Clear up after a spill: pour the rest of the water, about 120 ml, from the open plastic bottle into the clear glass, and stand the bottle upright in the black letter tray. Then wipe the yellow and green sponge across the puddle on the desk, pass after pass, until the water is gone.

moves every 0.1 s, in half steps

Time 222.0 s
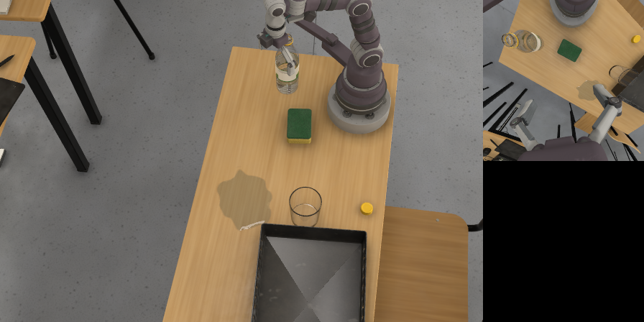C560 R504813496500600500562500422092e549778508

hold
R497504500500506500500
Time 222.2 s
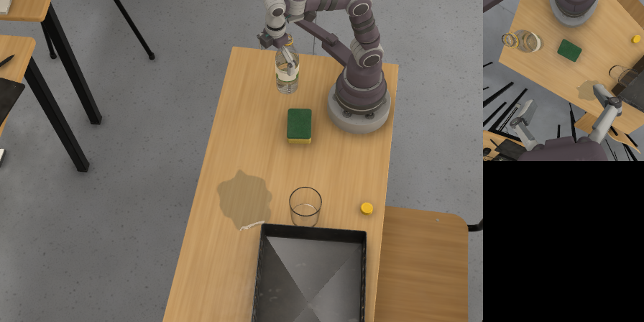C560 R504813496500600500562500422092e549778508

R493512498499514501500
R487524498498530504500
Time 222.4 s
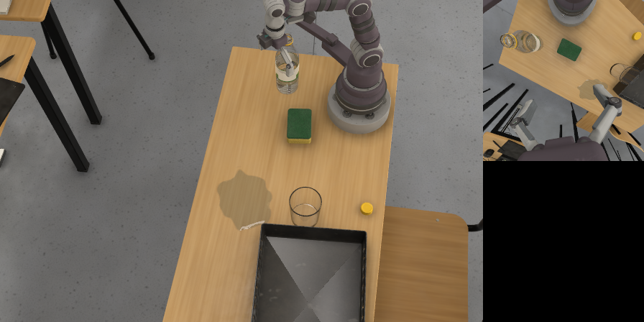C560 R503814496500600500559500419092e548778508

R480538497496546507500
R473552498495564510500
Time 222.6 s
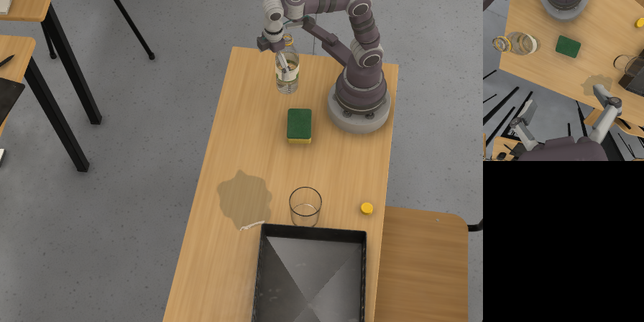C560 R502818496498600499547500412092e549778508

R468562498495576513500
R465568500497586517500
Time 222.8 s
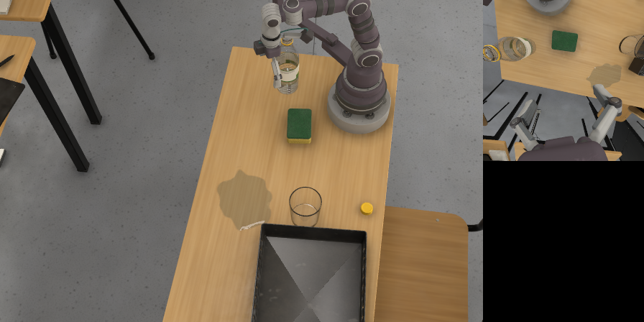C560 R499823496494600499526500403092e548778508

R466570502497588520500
R471570508499590523500
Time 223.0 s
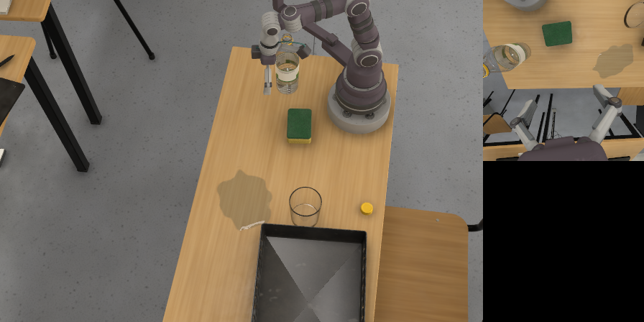C560 R496829496488599500500500400092e547778508

R476568512502588526500
R482564519508586531500
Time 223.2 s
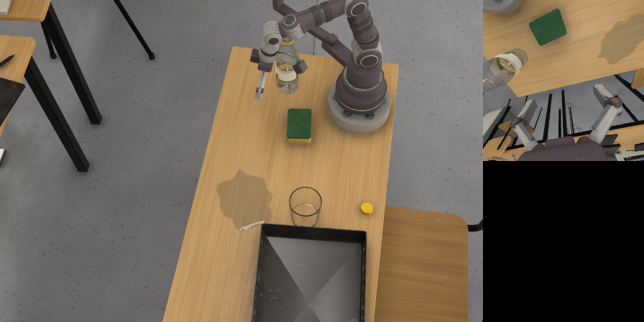C560 R494835497482598505475500403092e547778508

R488562525513586534500
R496558531520584536500
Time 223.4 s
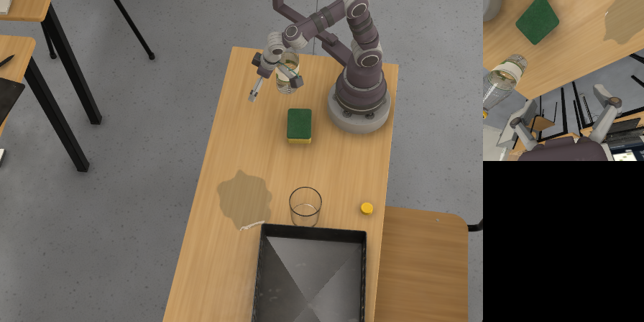C560 R493840499475596515452501412092e547778507

R503554535524582535500
R512552541530578535500
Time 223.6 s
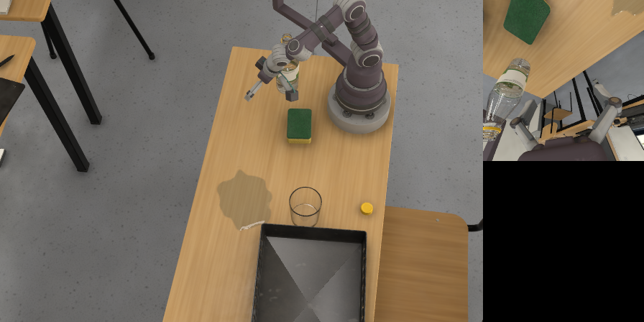C560 R493845502471591528432501426092e545779506

R520548544537576534500
R530546546544574532500
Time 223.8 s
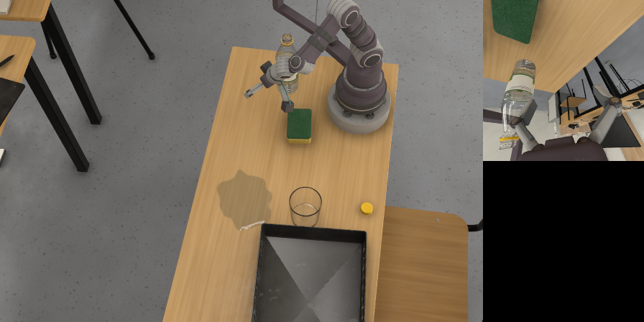C560 R495849506470585544418501443092e541781503

R537542545550572530500
R544540544556570524500
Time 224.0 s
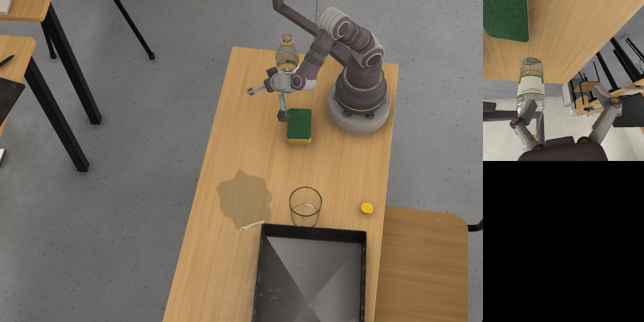C560 R498853510475575561408501461092e536785498

R551538543559568519500e449584414
R553534538559564513500e466590411
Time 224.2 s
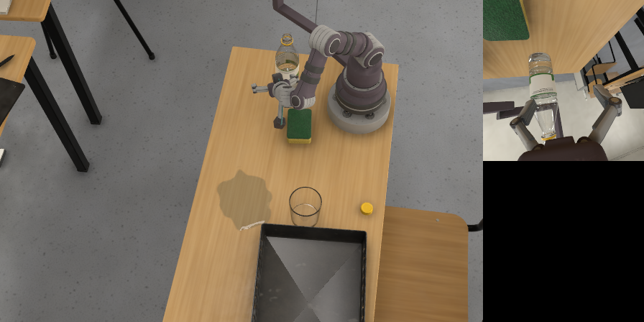C560 R502856513485562577402501480092e531791491

R551528531555556509500e483592417
R543520522545544504500e495582433
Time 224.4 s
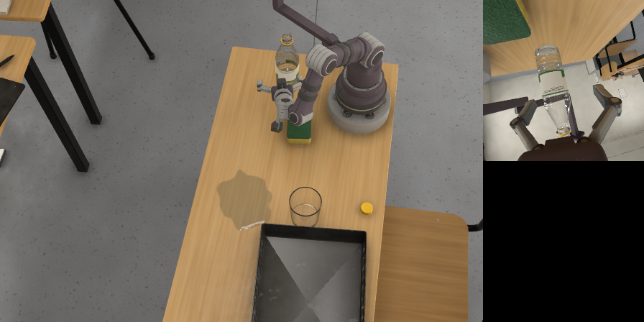C560 R507858516497549587400501496092e529799484

R534514515534532501500e501564452
R521508508521520499500e505542470
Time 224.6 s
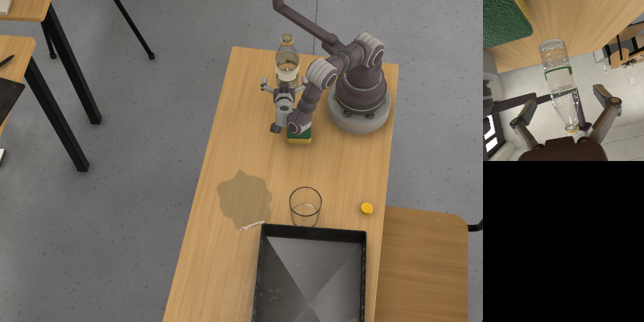C560 R509859517505540591400500505092e529805479

hold
hold
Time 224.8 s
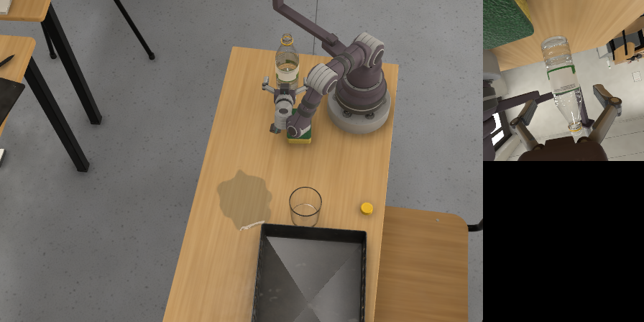C560 R510860517507538592400500508092e529808477

hold
hold
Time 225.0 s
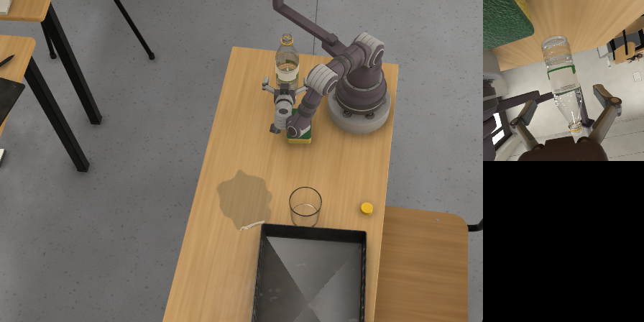C560 R510860517508538592400500508092e529808477

R501502516
R502506531e495490510
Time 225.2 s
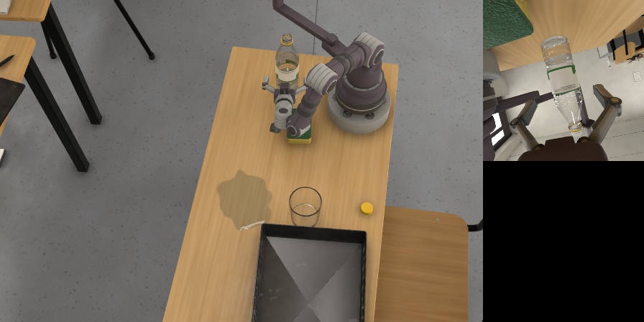C560 R510860518508537592400500508092e529808477

R504508548
R505510558500500500496
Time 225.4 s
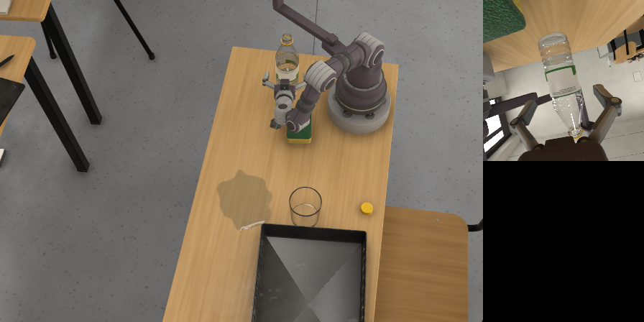C560 R510860523508537592400500508092e528807479

R507510560
R505512555500500500492
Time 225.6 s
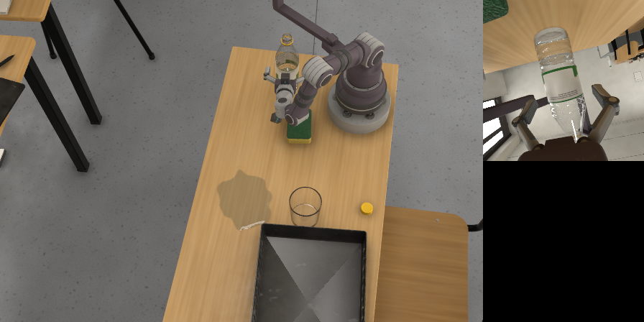C560 R511861528508537592400500508086e527806481

R504510545
R503508535
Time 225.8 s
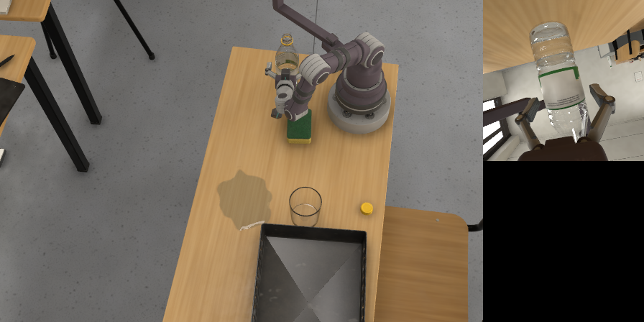C560 R511862532508537592400500508084e525806483

R504504521
hold
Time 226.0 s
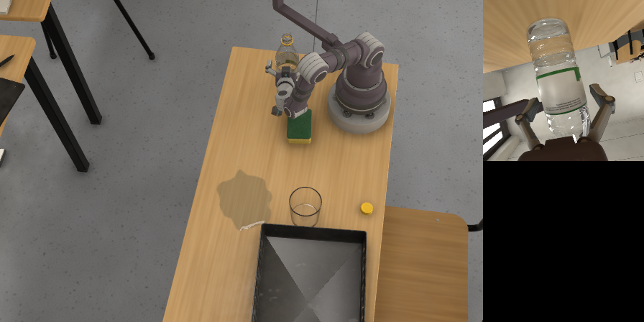C560 R511863533508537592400500508084e524806484

hold
R500500500499500501475
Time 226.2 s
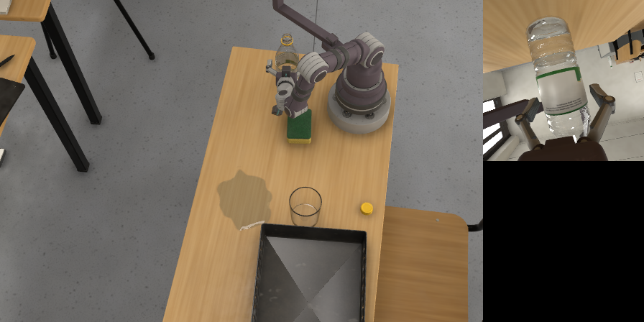C560 R512863533508537592400500508084e524805484

hold
hold
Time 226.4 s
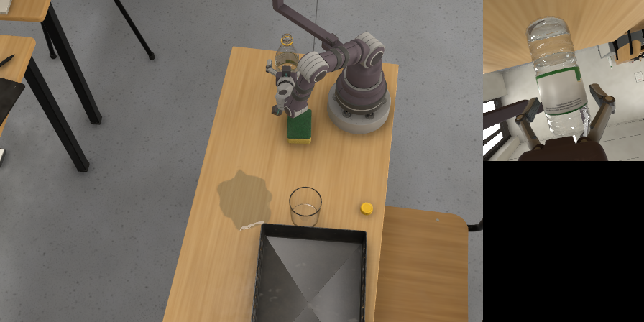C560 R512863533507538592400500508082e524805484

hold
hold
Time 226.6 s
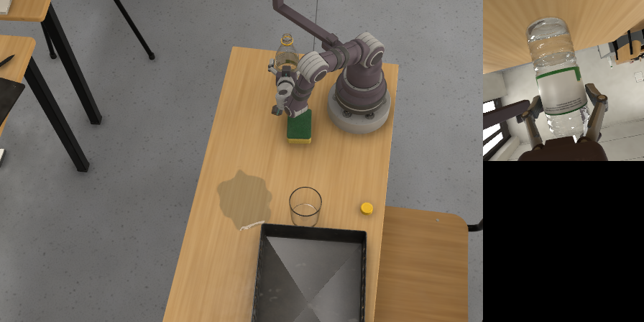C560 R512863533507538592400500508069e524805484

hold
hold
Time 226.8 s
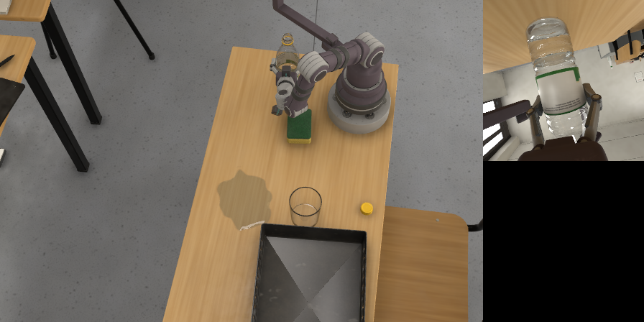C560 R512863533507538592400500508062e524805484

hold
hold
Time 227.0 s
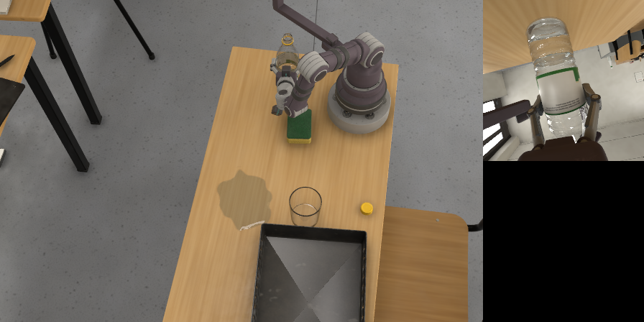C560 R512863533507538592400500508061e524805484

hold
R500484500
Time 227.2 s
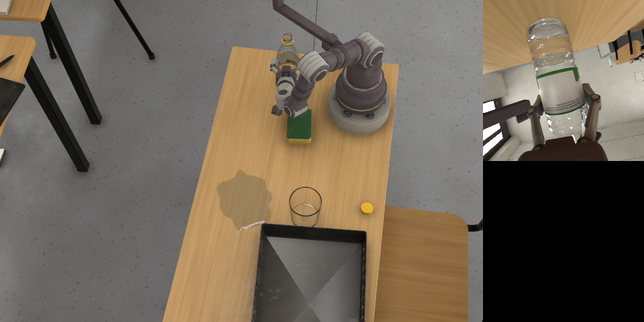C560 R512863533507538592400500508061e524805484

R499468501501498499500
R494452497501492499500
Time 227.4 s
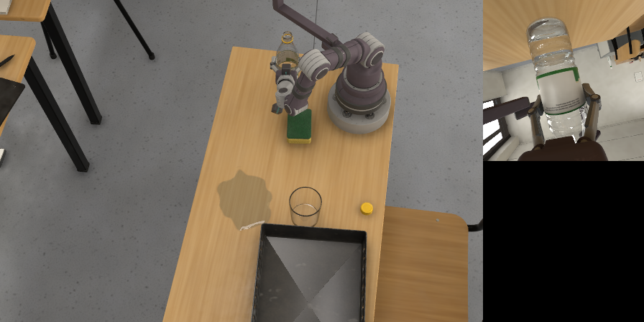C560 R511860533507538592400500507060e525804484

R488446490502484496500
R475452477500466492500
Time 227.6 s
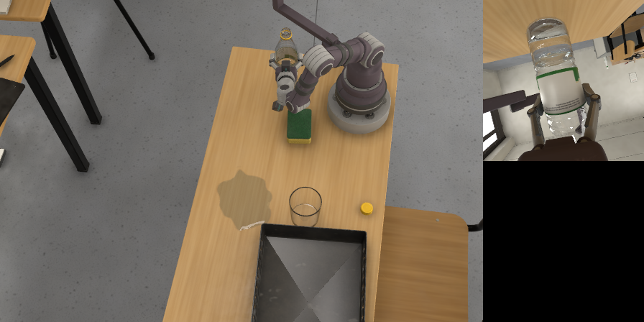C560 R511856533504538593400501504060e527800485

R463462464502450487500
R455476452503436483500
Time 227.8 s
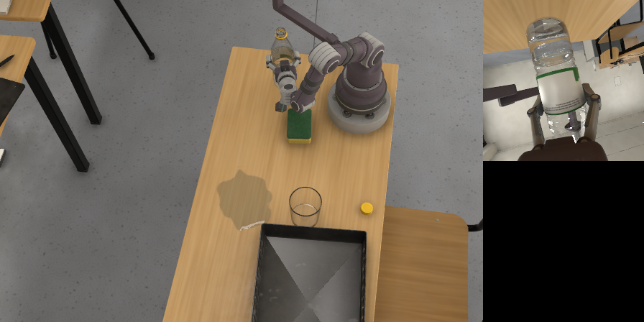C560 R508853530494538592400504492060e530797484

R451486445505430482500
R451494439508428482500
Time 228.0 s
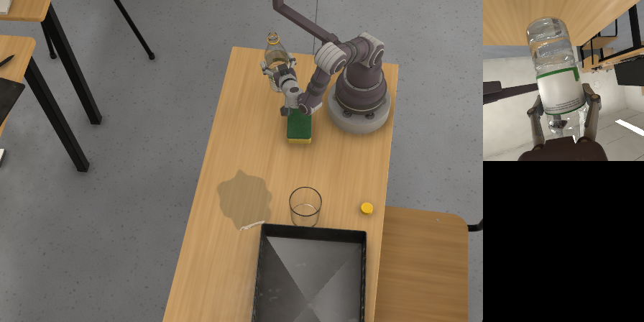C560 R503851525474537589406511468060e533796482

R451498433509428480500
R455502429512428481500
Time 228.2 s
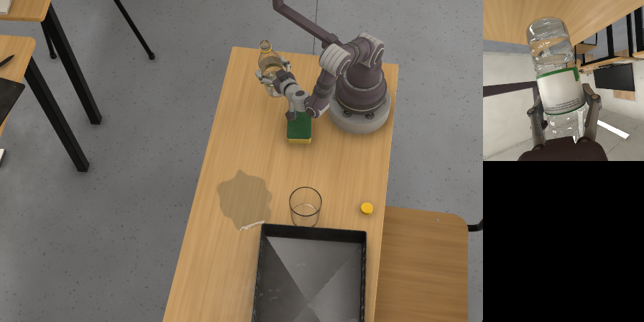C560 R500851521462537585413515454060e536795481

R457504425513428482500
R461506421515428483500
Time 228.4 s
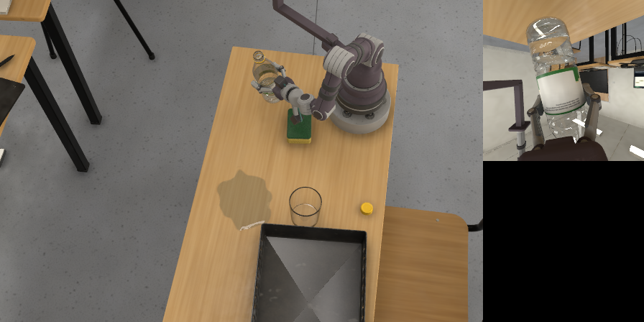C560 R495851513443536574429523434060e538795479

R464508418516428485500
R467508416520428486500
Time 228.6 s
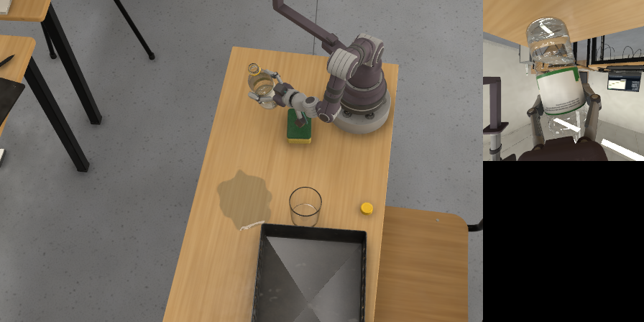C560 R492852506431536563445529422060e540796478

R470510413520428489500
R474512412521428491500
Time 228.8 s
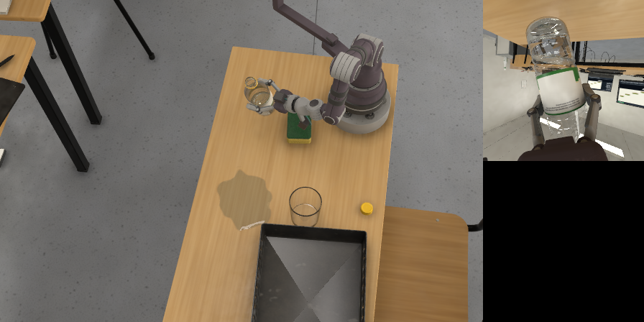C560 R490853499420535549463536414060e541796476

R479514410523428492500
R481514407526428495500
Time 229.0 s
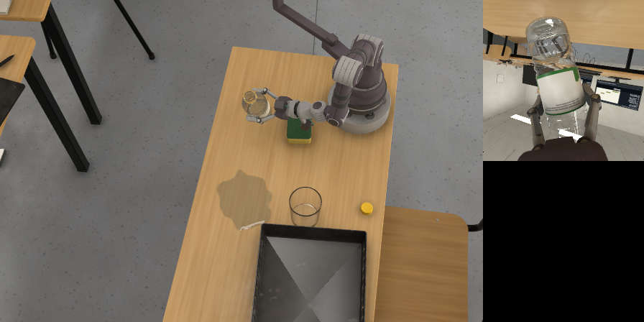C560 R488854491412534534482542411060e542798475

R484512408526428498500
R489512406525428501500
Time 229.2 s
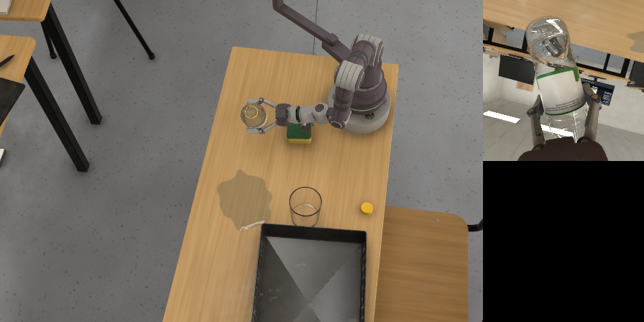C560 R487855484407532518500549413060e543800473

R491510406527428502500
R496510405527428505500
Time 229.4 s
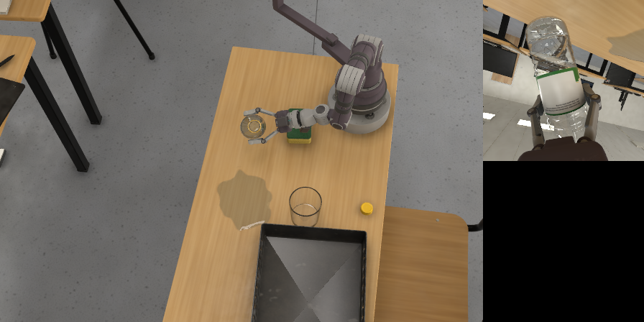C560 R486856476405531501517555419060e544802471

R499508405527430508500
R503508407525430512500
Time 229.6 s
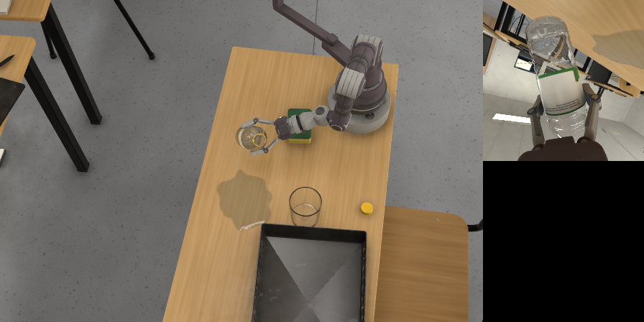C560 R486857468406529484532562428060e544803470

R506506407525430515500
R510506408524430516500
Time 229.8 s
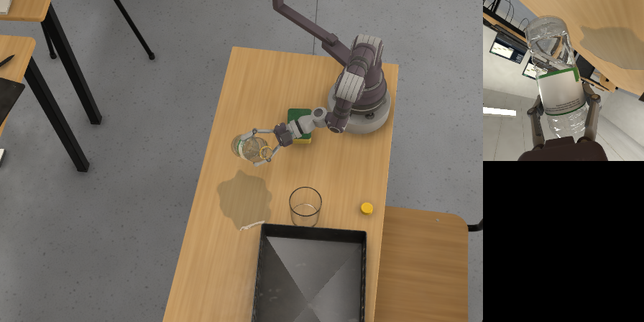C560 R486857462408528471540567437061e544805469

R513504411523430519500
R514502418519434520500
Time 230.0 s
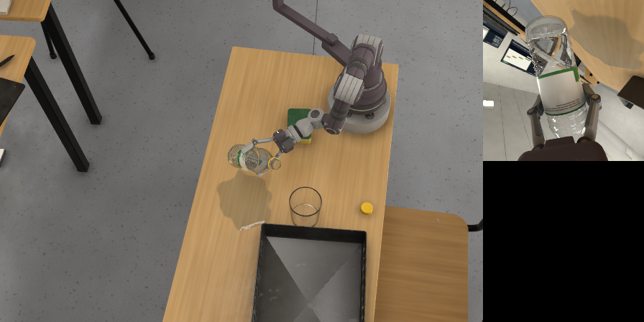C560 R488858453416526452549574454061e543807469

R515502428516442520500
R513500444511454517500
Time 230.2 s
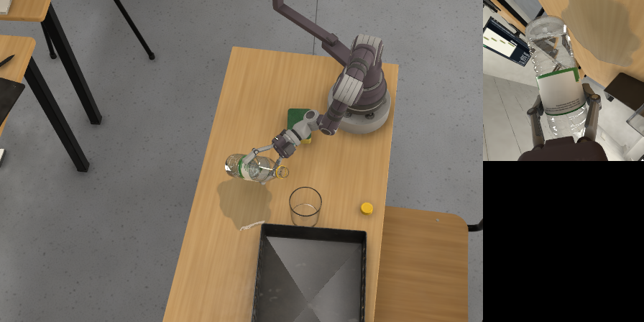C560 R489858447424524439552579466061e543808469

R511498459508466514500
R505498476
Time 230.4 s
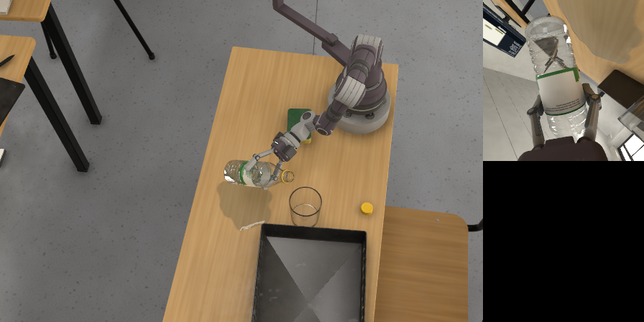C560 R490858443429522433551581472061e544808468

R503498489501490504500
hold
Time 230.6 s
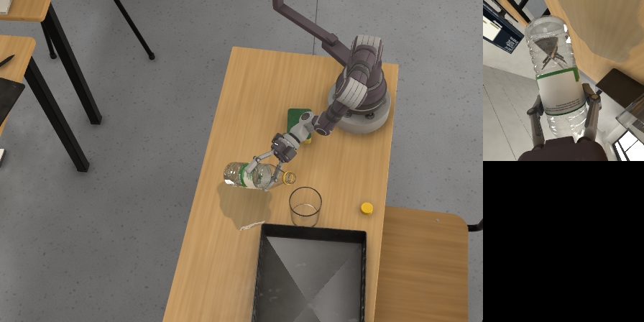C560 R490858442431521431551582474061e545809468

hold
hold
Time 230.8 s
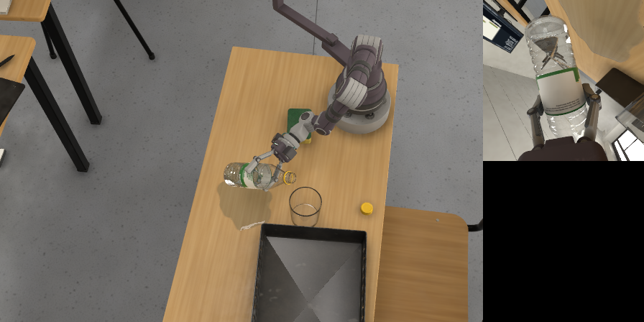C560 R490858442431521431551582474061e545809468

R499500501507500510500
R499500501511500520500
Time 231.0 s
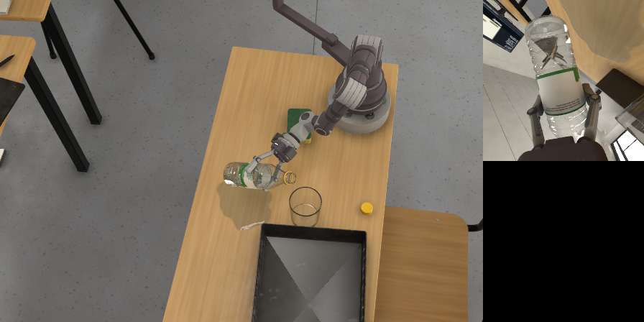C560 R490858443430521431549583475061e545809468

R500500500517500533500
R500500500521502540500e460540504
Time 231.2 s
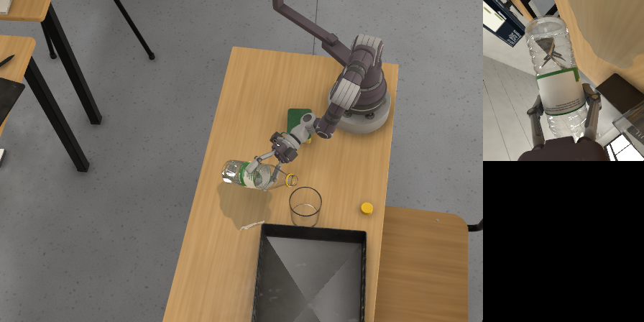C560 R490858443429518432541589480061e542810468

R499502501523502542500e500562486
R499500501521500540500e545576469
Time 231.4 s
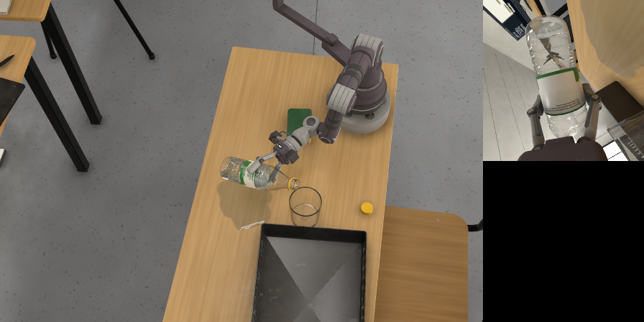C560 R490859443427515434533593484061e540815468

R499496499517498536500e562574469
R499492496513498532500e557562479
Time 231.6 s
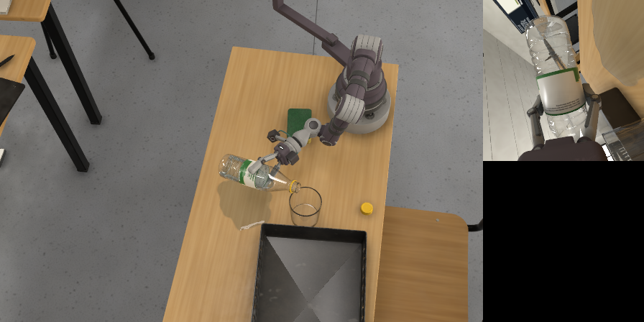C560 R490859443425509434520597491061e545821465

R500494497512500527500e540548490
R499496499511500523500e528538495
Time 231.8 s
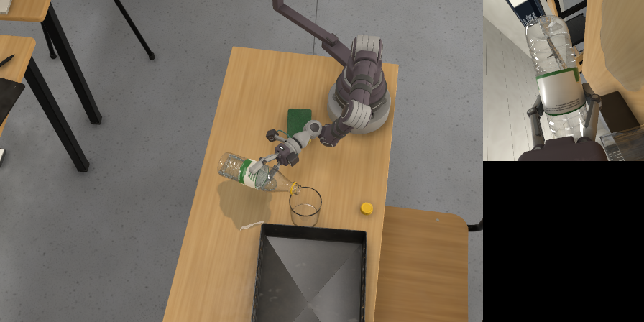C560 R490858443425506434513599494061e549825464

R500496500509500519500e520528498
R500496500507500516500e516522499
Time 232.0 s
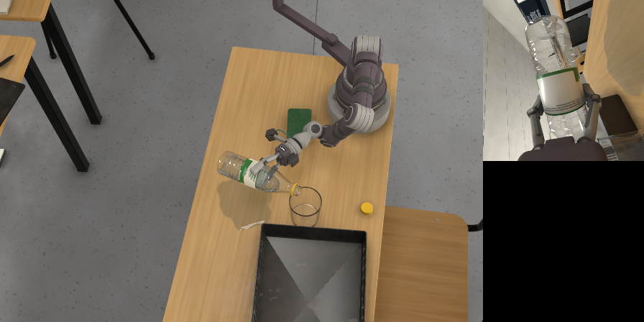C560 R490858443425503434508600496061e551828464

R500496500505500511500e513516499
R500496500505500511500e513514499
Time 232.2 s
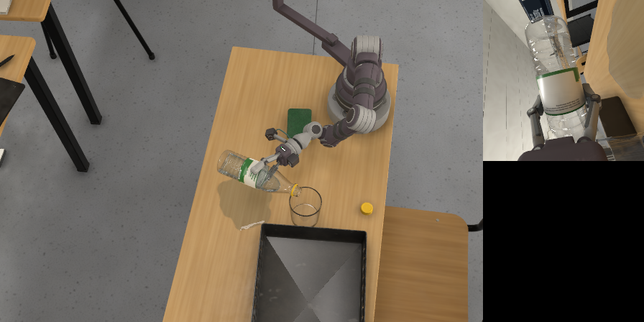C560 R490857443425502434504600498061e552830464

R501496499505500509500e513512499
R501496499505500509500e514512500
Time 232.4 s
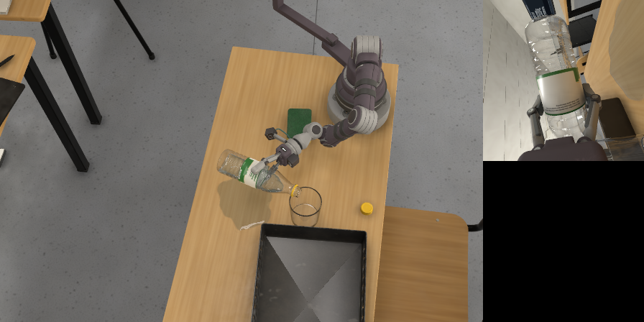C560 R490857442425501434501600499061e553831464

R500496500504500507500e514510500
R500496500503500506500e514510500
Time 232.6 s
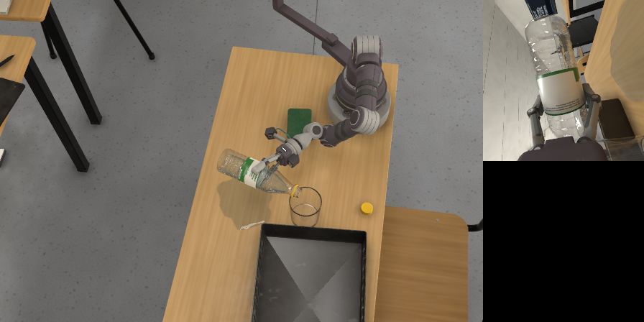C560 R490857442425500434499600501061e554831464

R500496500503500506500e511510500
R501494499503500506500e513510502
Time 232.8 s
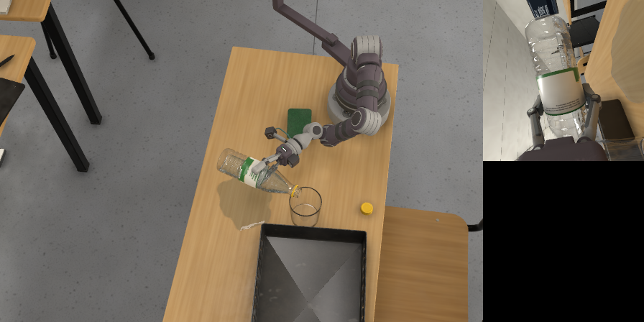C560 R490857442425499434498600501061e555832464

R501494499503500506500e514510500
R501494501503500506500e514510500
